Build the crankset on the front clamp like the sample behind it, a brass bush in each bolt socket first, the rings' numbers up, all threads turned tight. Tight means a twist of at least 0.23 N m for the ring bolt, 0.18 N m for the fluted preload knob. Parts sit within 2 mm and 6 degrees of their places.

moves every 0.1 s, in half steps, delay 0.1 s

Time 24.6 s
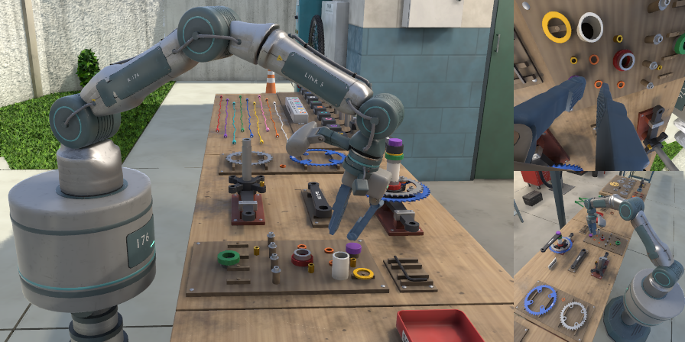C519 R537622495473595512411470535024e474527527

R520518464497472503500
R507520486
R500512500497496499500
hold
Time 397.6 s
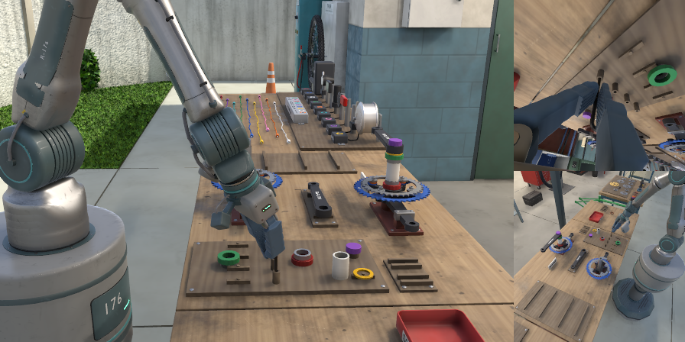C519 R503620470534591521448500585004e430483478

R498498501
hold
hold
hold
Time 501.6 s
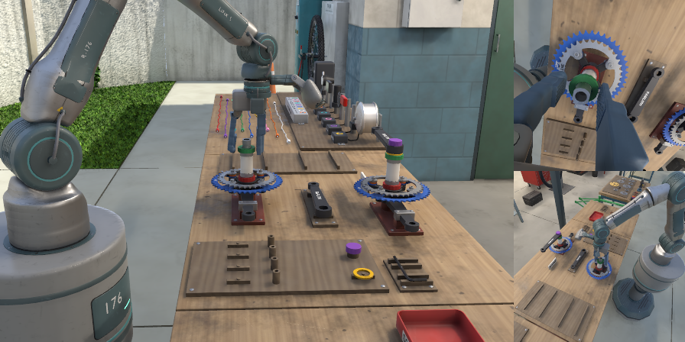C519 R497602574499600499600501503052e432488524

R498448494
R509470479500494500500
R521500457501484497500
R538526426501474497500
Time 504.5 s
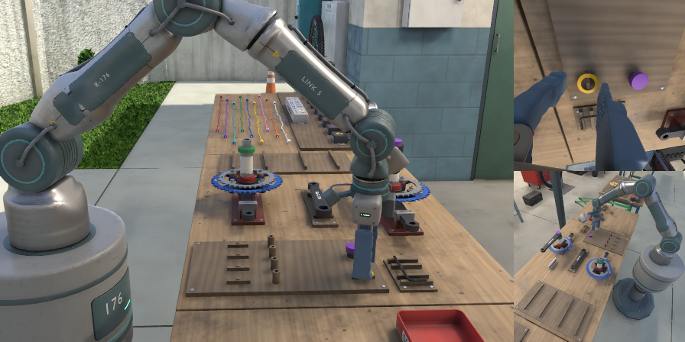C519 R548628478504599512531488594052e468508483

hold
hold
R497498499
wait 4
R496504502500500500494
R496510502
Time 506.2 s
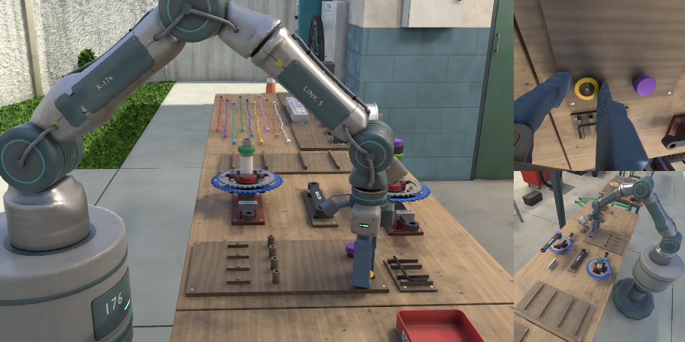C519 R548633478503599512531488594046e470511483

hold
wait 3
R498494501
R497488499
R499482498
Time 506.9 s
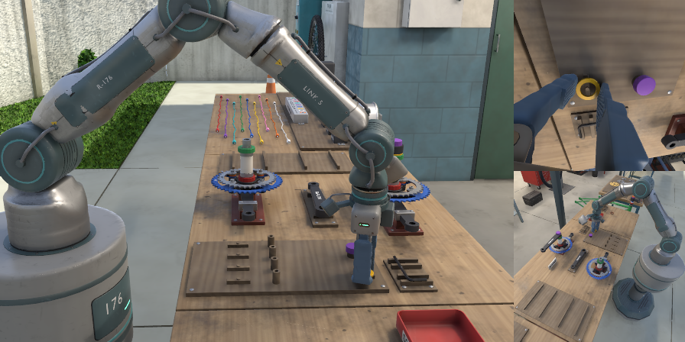C519 R548633478503599512531488594037e470511483

R497476499
R498462501
R495450504
R485454521
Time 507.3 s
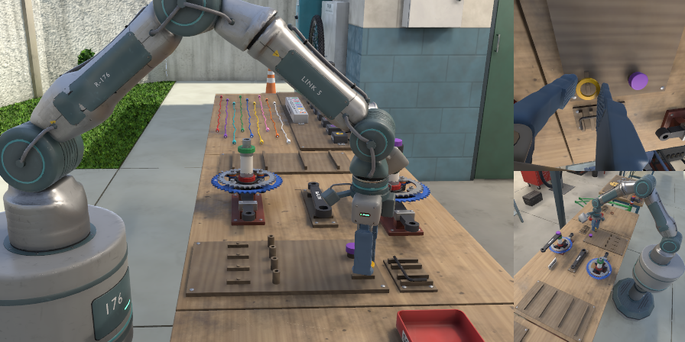C519 R548627478504599512531488594037e468508483

R474468546
R455470579
R441462603
R432456613
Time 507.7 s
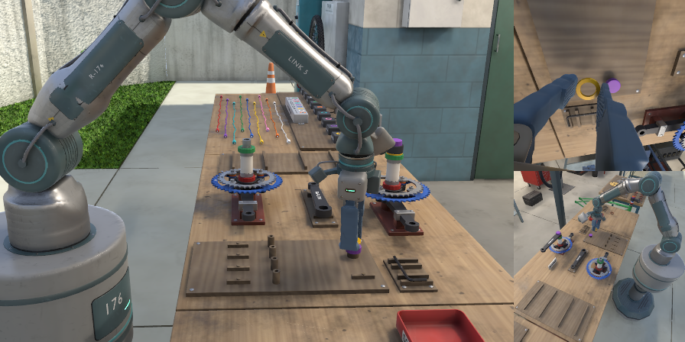C519 R543621488503599512531488594037e462502488

R431456615
R433458615
R433458615
R433456615
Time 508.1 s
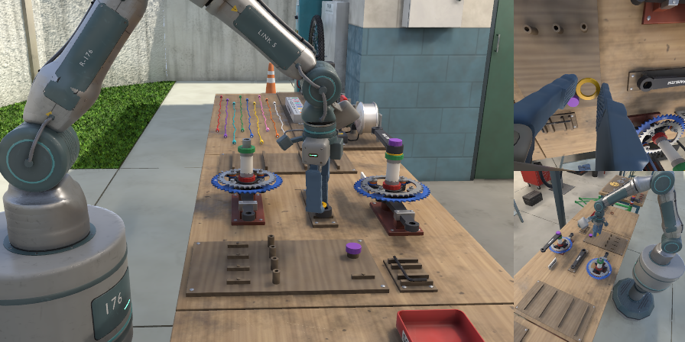C519 R527611515504599511531489594037e449492499

R433456615
R433456615
R433456615
R431456615
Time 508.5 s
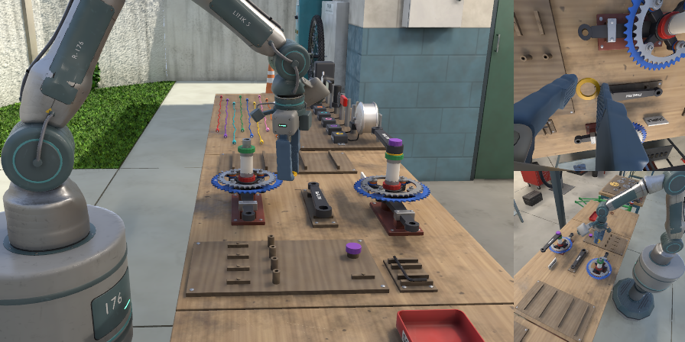C519 R516603536504599511531489594037e437486507

R431456615
R433458615
R436458611
R443464597
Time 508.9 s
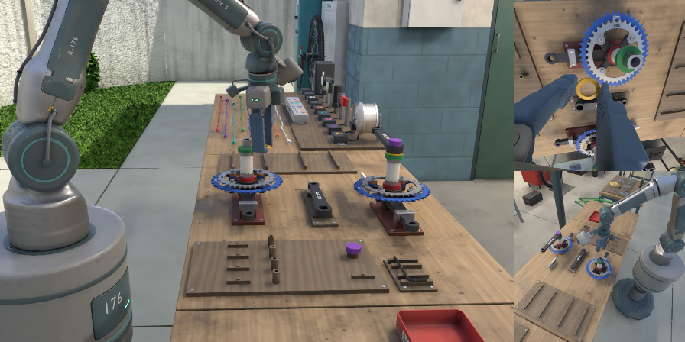C519 R502594561504599510531489594037e427483514

R454474578
R471494549
R486512523
R495514509
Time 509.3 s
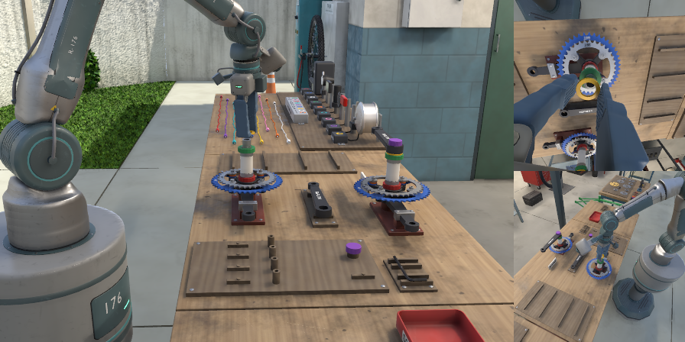C519 R493591578504599511531489594037e423482518

hold
hold
hold
hold
hold
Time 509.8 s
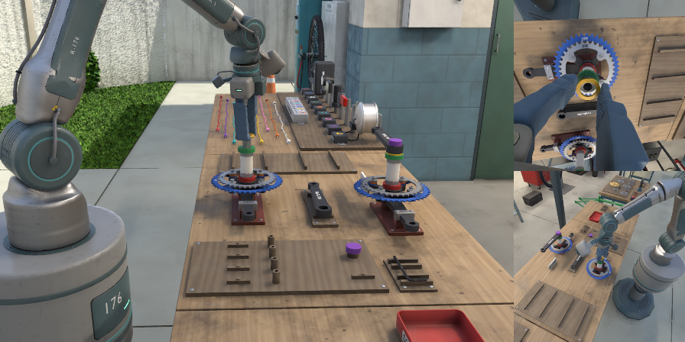C519 R493592579504599511531488594037e424483519

R498496496
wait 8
R497498497
R497502497
R497506499
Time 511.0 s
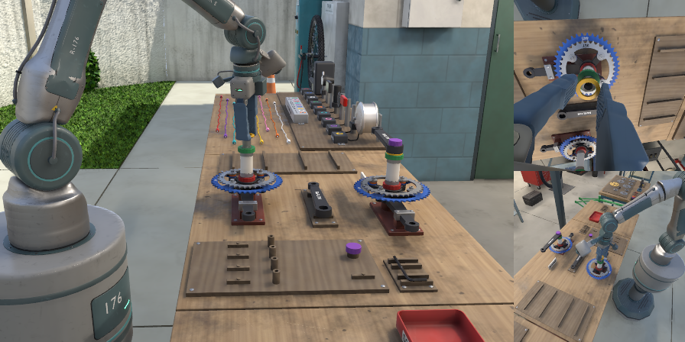C519 R493592579504599511531488594037e424483519

R497508499
R497506499
R497506497
R497506497
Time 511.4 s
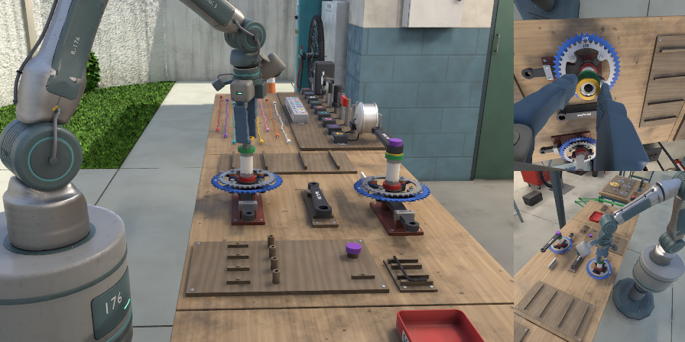C519 R493594579504599511531488594037e425483520

R497498499
R497494499
hold
hold
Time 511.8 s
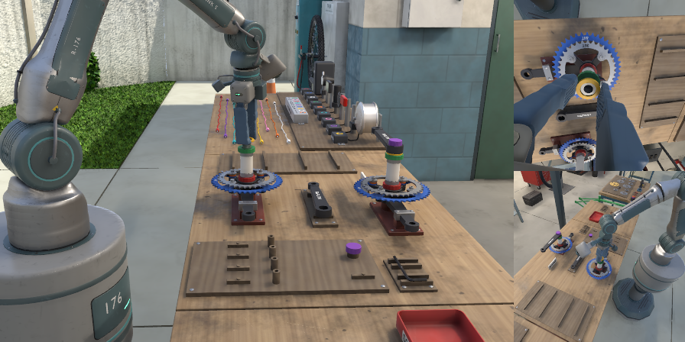C519 R493595579503599511531488594037e425483520

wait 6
R497498499
R496498500
hold
hold
R497496497
hold
R498498494
hold
hold
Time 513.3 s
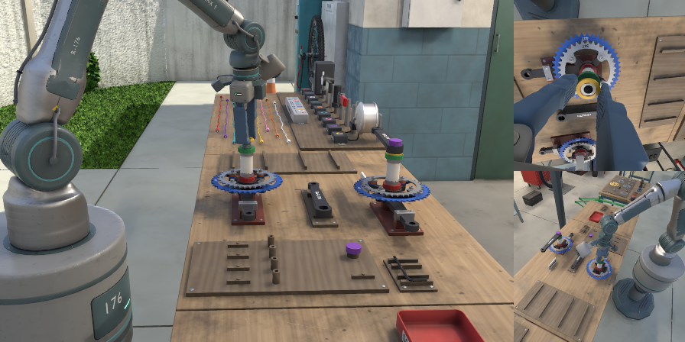C519 R492594579504599511531488594036e425483520

R500498496
hold
R499498498
R498498501
hold
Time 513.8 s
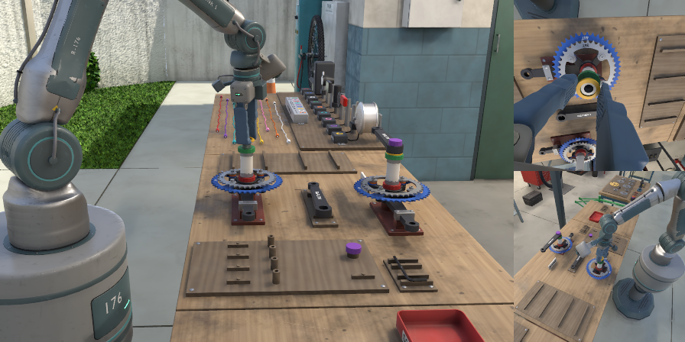C519 R493594579504599511531488594036e425483520

R496498502
R494496500
R493496499
hold
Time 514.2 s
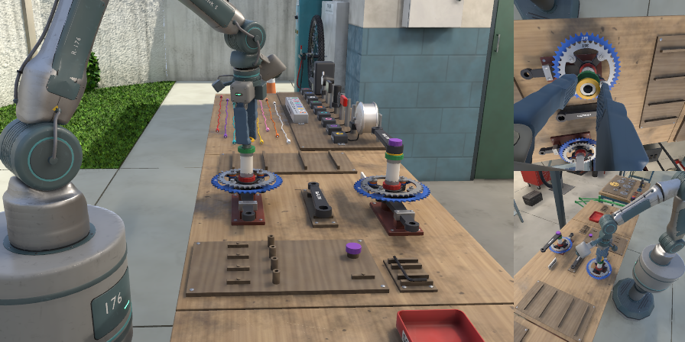C519 R493594579504599511531488594037e425483520

R495498498
R496498495
hold
R498500494
R498502496
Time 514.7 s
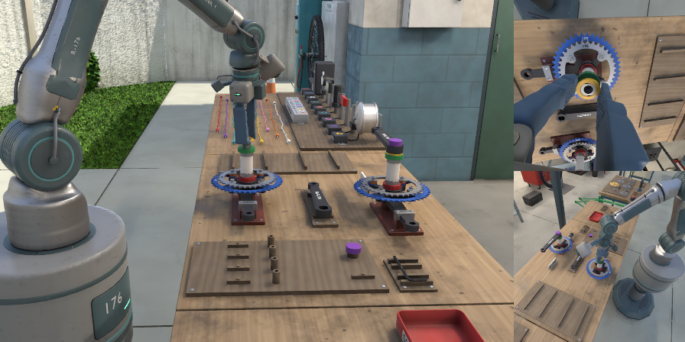C519 R492594579504599511531488594036e424483519

R499502498
hold
hold
R497504499
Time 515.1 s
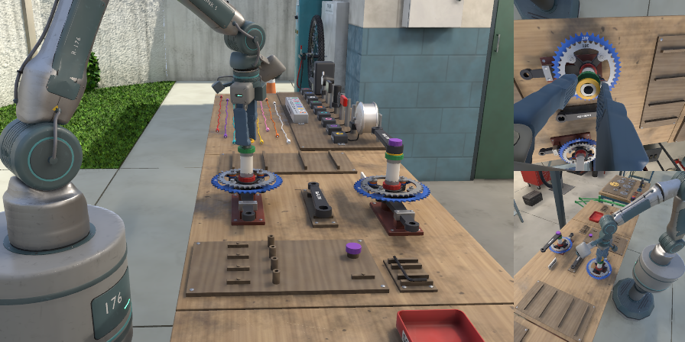C519 R493595579504599511531488594036e425483520

R497510499
R497512499
R497508499
hold
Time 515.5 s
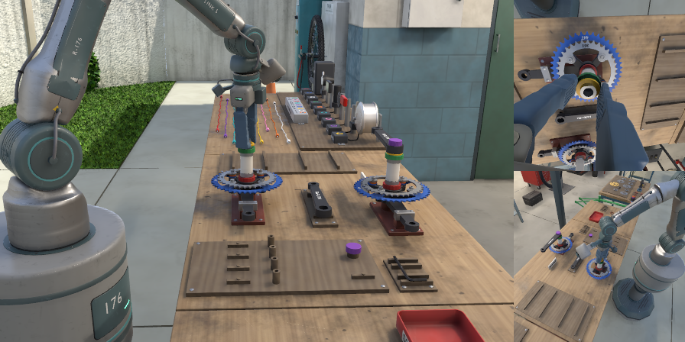C519 R493597579504599511531488594037e426484520

hold
hold
R497498499500500500509
hold
hold
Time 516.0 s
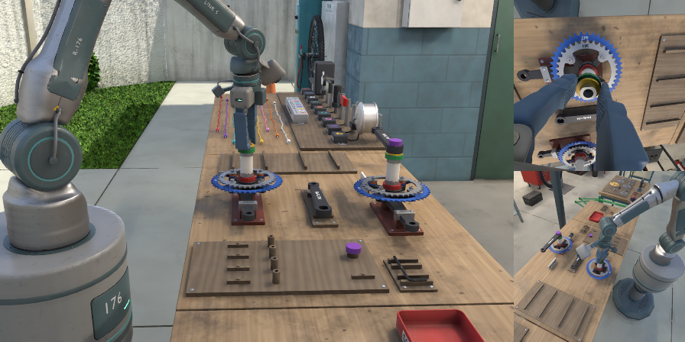C519 R492598579504599511531488594037e426484521

hold
hold
R499496503
R499486503
R497470499
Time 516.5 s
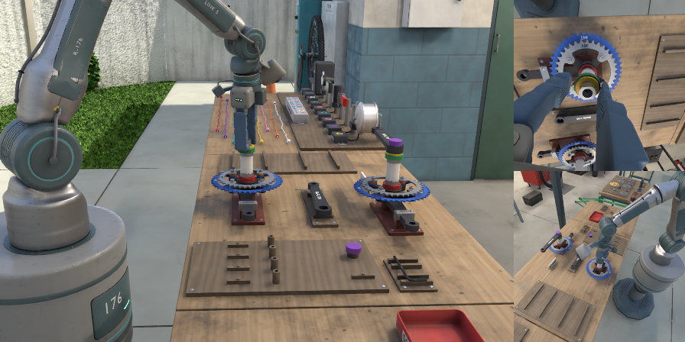C519 R493598579503599511531488594046e426484521

R496464495
R496470495
R506488498499490498500
R523506499498472496500
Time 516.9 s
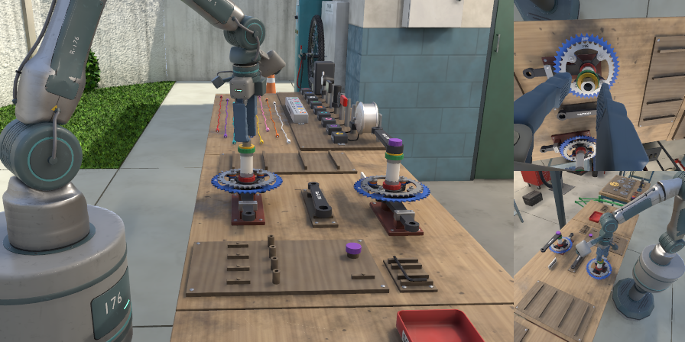C519 R492592579504599511531488594046e424483519

R546526500497450493500
R566540498495426487500
R578550494496410484500
R577552487498404484500
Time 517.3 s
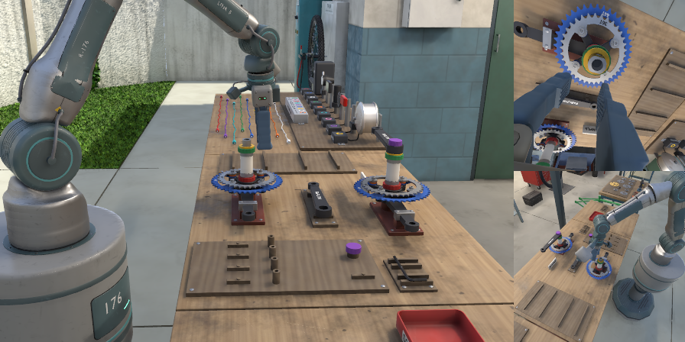C519 R502597579505599510496490599046e431486523

R573550478501404482500
R569550469503404481500
R564550460506404482500
R558548456509408485500
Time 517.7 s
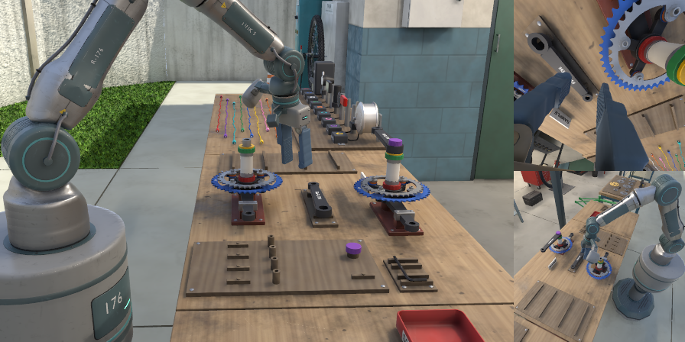C519 R520610574508598516426495567046e443493524

R550544453510416487500
R539538453509428490500
R527528461508442492500
R517518473507460495500
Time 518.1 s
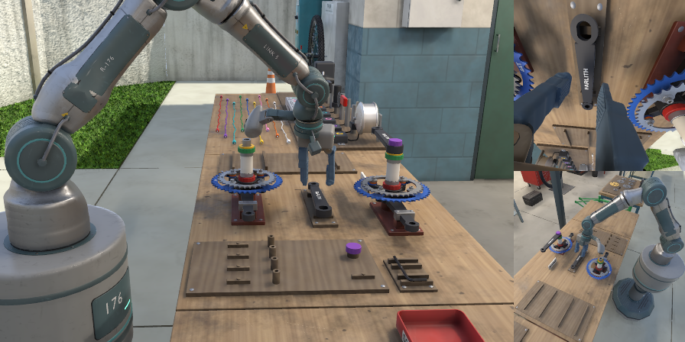C519 R530620564503596526401499515046e455500520

R508510484503478497500
hold
R499496498500498500500
R497496499500500500500
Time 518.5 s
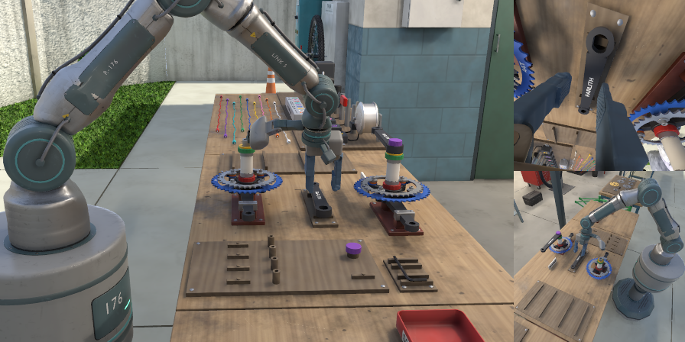C519 R532622561500596529400500500046e459502517

hold
hold
hold
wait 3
R497504499504500500492
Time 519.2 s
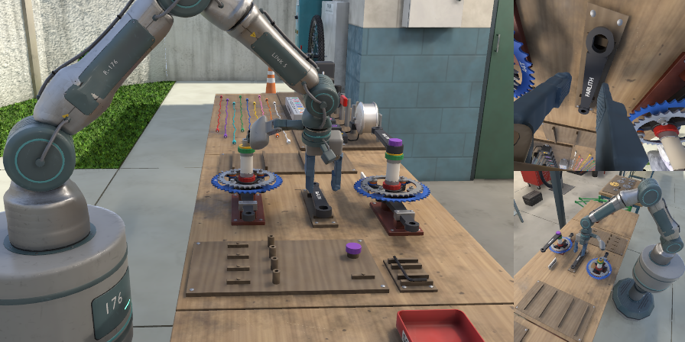C519 R532622561500596529400500500046e459502517

R498512501511500500500
R500524500517500499500
R498530501520500500500
R497532499515500500500
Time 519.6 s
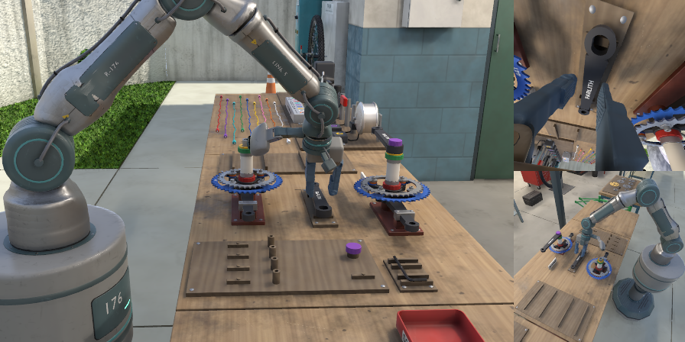C519 R532626562500593537400500500038e461504516

R501526497
R500516500
R498510501
hold
